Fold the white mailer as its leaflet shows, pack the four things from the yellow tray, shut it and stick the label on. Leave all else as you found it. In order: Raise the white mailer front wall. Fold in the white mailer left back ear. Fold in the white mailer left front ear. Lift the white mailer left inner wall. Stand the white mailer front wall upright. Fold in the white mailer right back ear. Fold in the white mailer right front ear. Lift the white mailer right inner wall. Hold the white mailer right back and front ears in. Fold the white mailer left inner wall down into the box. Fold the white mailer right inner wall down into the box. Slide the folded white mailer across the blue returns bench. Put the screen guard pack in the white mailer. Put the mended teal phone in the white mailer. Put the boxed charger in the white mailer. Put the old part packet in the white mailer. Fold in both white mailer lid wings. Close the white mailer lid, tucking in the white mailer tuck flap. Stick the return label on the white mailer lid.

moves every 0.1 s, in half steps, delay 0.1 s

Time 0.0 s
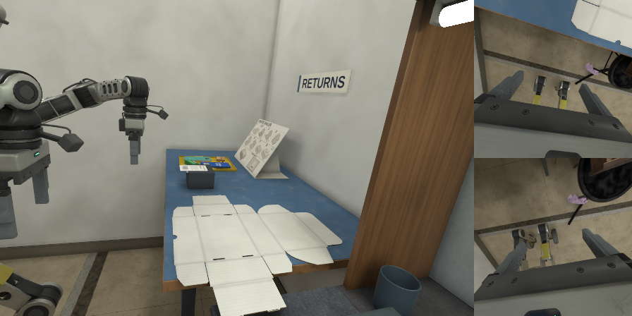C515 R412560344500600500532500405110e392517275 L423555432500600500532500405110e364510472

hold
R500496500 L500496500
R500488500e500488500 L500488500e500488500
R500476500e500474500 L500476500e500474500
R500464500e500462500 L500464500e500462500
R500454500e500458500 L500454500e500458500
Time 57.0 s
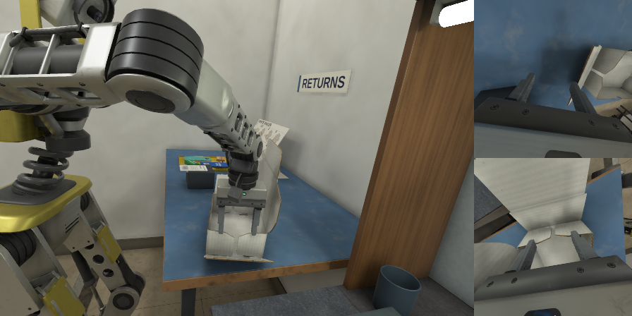C515 R507579378501600506400502495069e478493317 L500578473501596473504473404070e436501512

L505494456498500499500e512498493
L503464447502500501500e515484490
L504452443512500501500e523472484
L506454443522500502500e538462471
L507460442527500502500
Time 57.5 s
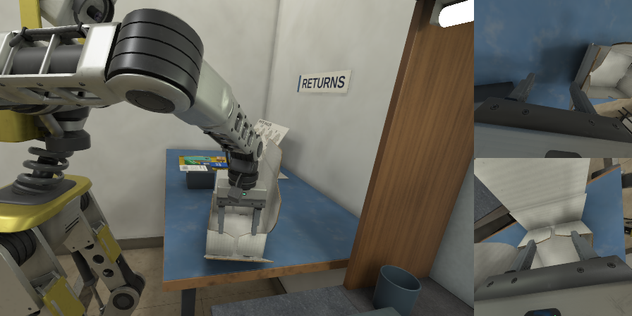C515 R507579378501600506400502495069e478493317 L501570461500598480505480402070e442496508

L505468439525500501500
L504476437523500500500
L504484438520500502500
L505496441514500502500
L506508443506500500500
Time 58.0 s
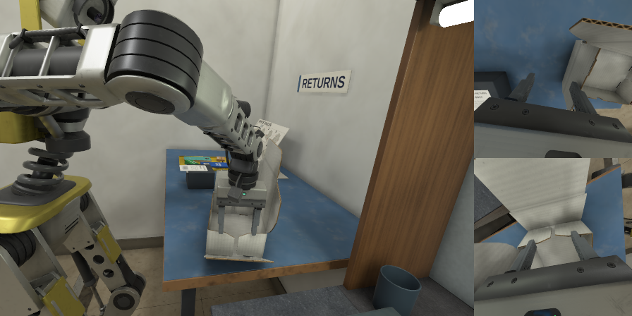C515 R507579378501600506400502495069e478493317 L502564444499600500505500400069e454490495

L507520448502500494500
L508530450501502488500e524504469
L511540457501500482500e517506478
L512548466501500475500e513512483
L514554479500500471500e509520490
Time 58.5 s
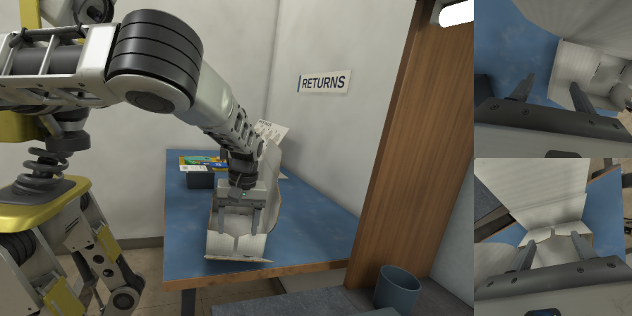C515 R507579378501600506400502495069e478493317 L503572432513599502505502400069e460492488

L519556487501500467500e506520495
L523556494502500459500
L525552499502500457500
L521546506501500467500
L517540511502500480500
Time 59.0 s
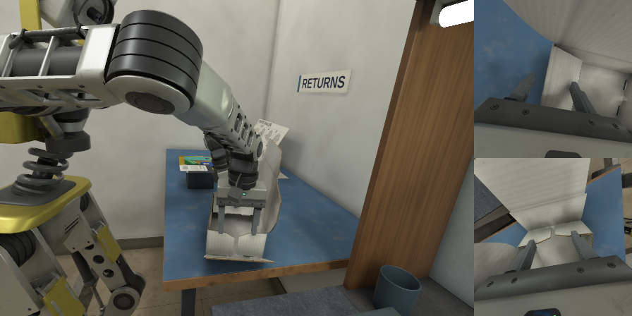C515 R507579378501600506400502495069e478493316 L508585431544590503504501400070e461499487

L514536517501500490500
L510530515502500494500
hold
L503506503
L504502501500500500500
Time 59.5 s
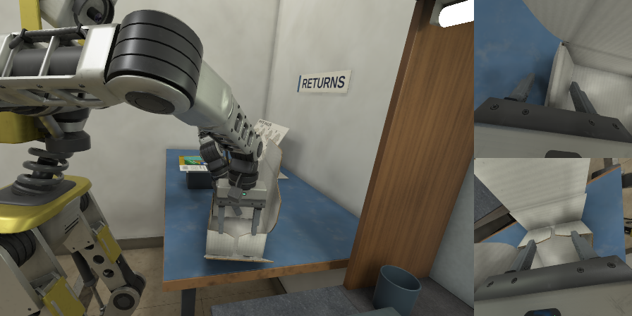C515 R507579378501600506400502495069e478493316 L510591433549587503504501400070e461504488

hold
hold
L504502501500500500460
L502502501500500500460
L501502502502500501460
L502502507502498501476
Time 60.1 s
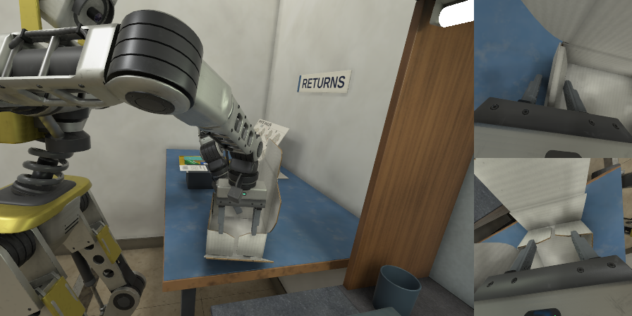C515 R507579378501600506400502495069e478493317 L510591432549587502504500400029e461504488

hold
hold
hold
hold
R497520495 L502506494
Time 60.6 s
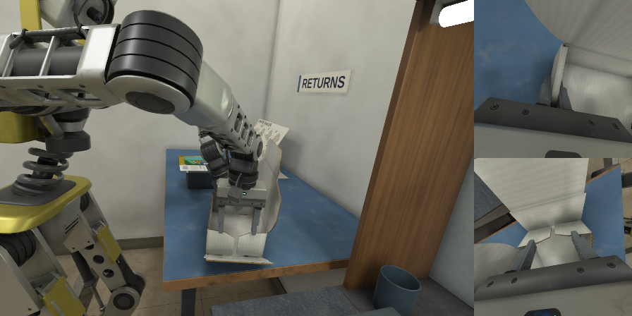C515 R507579378501600506400501496069e478493317 L510590434549587503505500400009e460504489

L502512494502500501497
L504518495
L504524495500500500500
L504530495e505514491
L504534495500500500504e508514486
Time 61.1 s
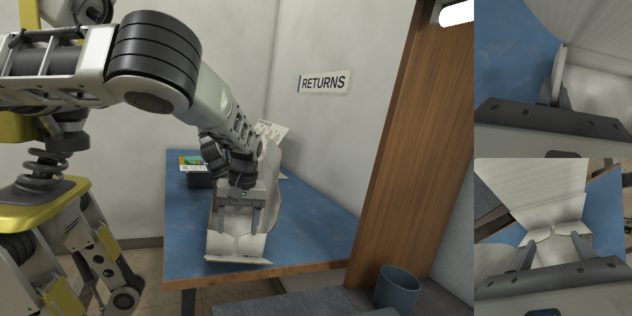C515 R507579378501600506400502496069e478493317 L510591434550587503505501400010e460504488

L504536495
hold
L501530496499500502500
hold
hold
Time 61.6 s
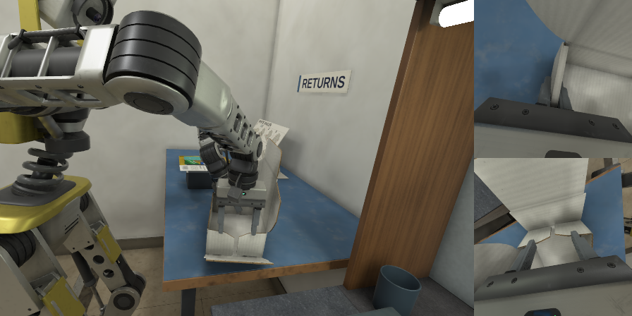C515 R507579378501600506400502496069e478494317 L510592434551586503505501400010e461505488

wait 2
R495502494 L500522494499500502507
R491480495 L500520494
R490452493500492500500 L501512496
R490432491501480496500 L501504498
R492448479502456494500
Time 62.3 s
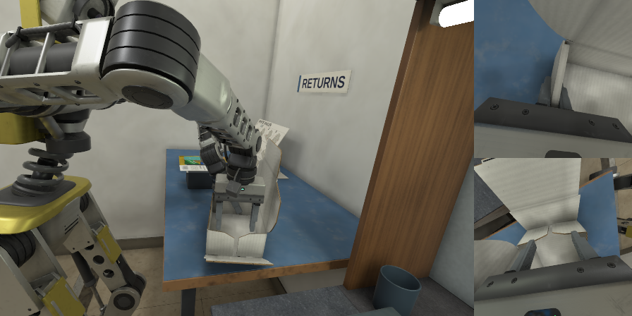C515 R505572377501600506400501492070e476489313 L510593434550587503505501400009e461505487

R493472469504434493500e481486457
R494490463504422493500e481498453 L501502498
R494494463504418493500e479504452
R492496462504418493500e476504453 L501502498
R492494462505418491500
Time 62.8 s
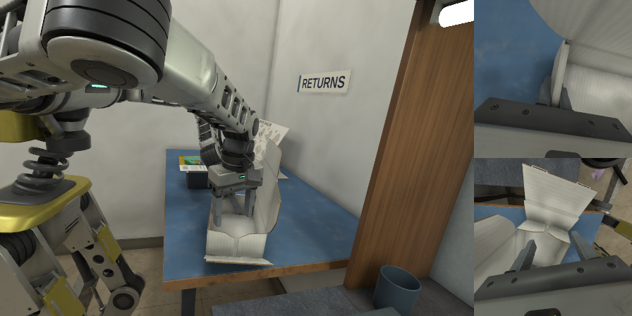C515 R503566367502599511430510429070e471487300 L510593433550587503505500400009e461505487

R492494462505418491500
R494496458505420491500
R497500447507424492500
R501508432508430494500
R512518418509454497500
